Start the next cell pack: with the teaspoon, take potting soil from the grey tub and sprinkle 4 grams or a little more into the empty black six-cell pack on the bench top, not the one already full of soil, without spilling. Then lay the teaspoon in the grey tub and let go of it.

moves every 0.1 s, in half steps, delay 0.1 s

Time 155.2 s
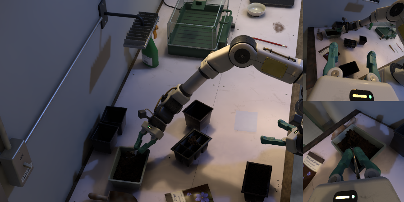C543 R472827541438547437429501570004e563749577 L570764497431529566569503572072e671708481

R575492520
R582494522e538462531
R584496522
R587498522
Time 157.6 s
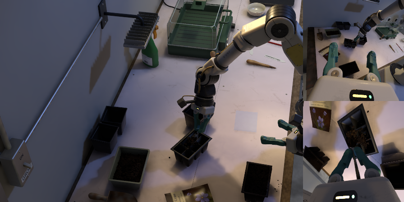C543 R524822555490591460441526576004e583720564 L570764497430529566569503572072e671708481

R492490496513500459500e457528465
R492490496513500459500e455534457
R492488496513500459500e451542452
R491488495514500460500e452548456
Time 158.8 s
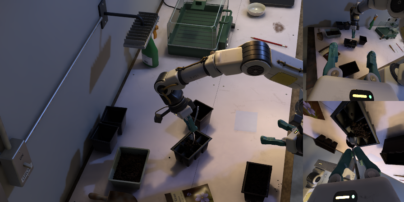C543 R519818554544587479461540583004e565739548 L570764497430529566569503572072e671708481

hold
R502498499
hold
hold
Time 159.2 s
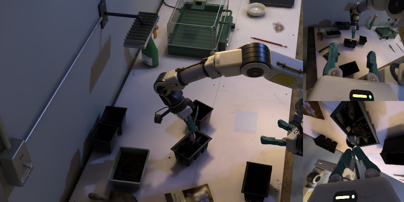C543 R519818554545587478461541583004e565739547 L570764497430529566569503572072e671708481

hold
hold
hold
hold
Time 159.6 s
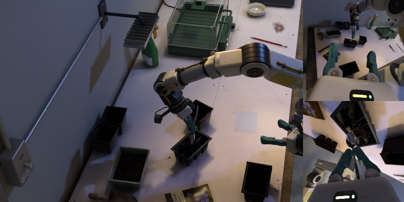C543 R519818554545587478461541583004e565739547 L570764497430529566569503572072e671708481

hold
hold
hold
hold
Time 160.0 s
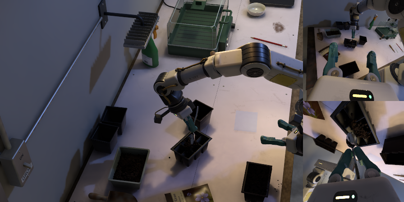C543 R519818554545587478461541583004e565739547 L570764497430529566569503572072e671708481

hold
hold
hold
hold
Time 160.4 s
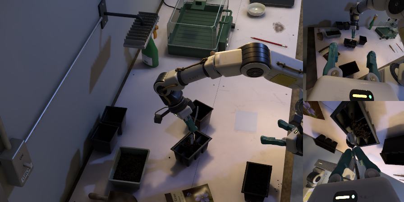C543 R519818554545587478461541583004e565739547 L570764497430529566569503572072e671708481

hold
hold
hold
hold
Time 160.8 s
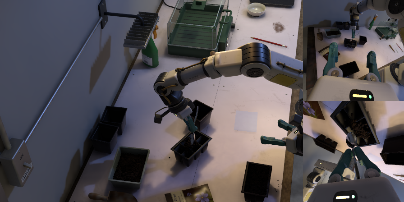C543 R519818554545587478461541583004e565739547 L570764497430529566569503572072e671708481

hold
hold
hold
hold
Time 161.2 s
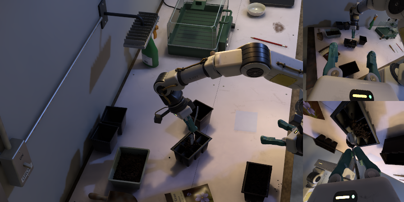C543 R519818554545587478461541583004e565739547 L570764497430529566569503572072e671708481

hold
hold
hold
hold
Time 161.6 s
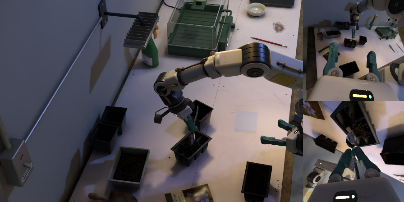C543 R519818554545587478461541583004e565739547 L570764497430529566569503572072e671708481

hold
hold
hold
hold
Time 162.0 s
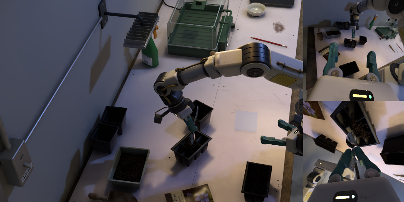C543 R519818554545587478461541583004e565739547 L570764497430529566569503572072e671708481

hold
hold
hold
hold
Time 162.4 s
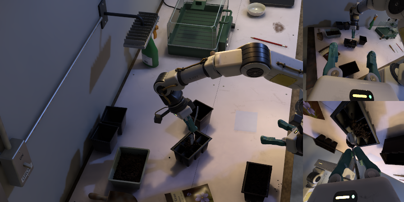C543 R519818554545587478461541583004e565739547 L570764497430529566569503572072e671708481

hold
hold
hold
hold
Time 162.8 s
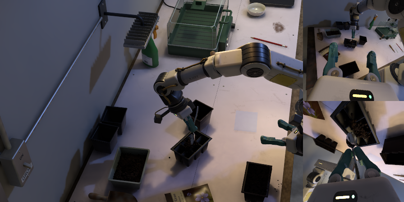C543 R519818554545587478461541583004e565739547 L570764497430529566569503572072e671708481

hold
hold
hold
hold
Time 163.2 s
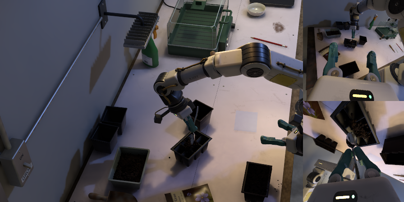C543 R519818554545587478461541583004e565739547 L570764497430529566569503572072e671708481

hold
hold
hold
hold
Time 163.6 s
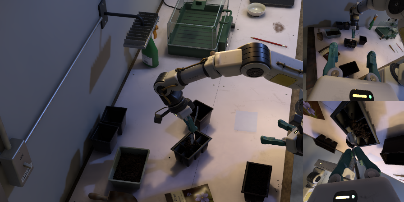C543 R519818554545587478461541583004e565739547 L570764497430529566569503572072e671708481

hold
hold
hold
hold
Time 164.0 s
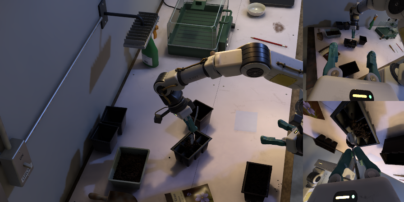C543 R519818554545587478461541583004e565739547 L570764497430529566569503572072e671708481

hold
hold
hold
hold
